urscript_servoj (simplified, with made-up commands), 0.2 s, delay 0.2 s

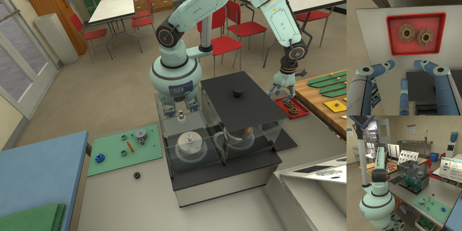R joints -53 48 92 -11 35 95, 302 448 799, 1 1 -100, 84 -54 0, 48, tips 0 -32 147, 28 16 147, -28 16 146. Torso joints 269. Base. Camera 868 -132 1418, -71 5 -70, 21 97 -15
servoj([-0.9272, 0.8351, 1.6004, -0.1959, 0.6155, 1.6547])
rq_move(169)
set_thumb([0.000, -0.032, 0.147])
set_index([0.028, 0.016, 0.147])
set_middle([-0.028, 0.016, 0.146])
set_torso([0.269])
set_base([0.000, 0.000, 0.0000])

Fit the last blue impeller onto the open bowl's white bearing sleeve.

servoj([-0.8079, 0.6413, 1.9836, -0.2525, 0.4248, 1.5178])
set_base([0.000, 0.000, -0.0001])
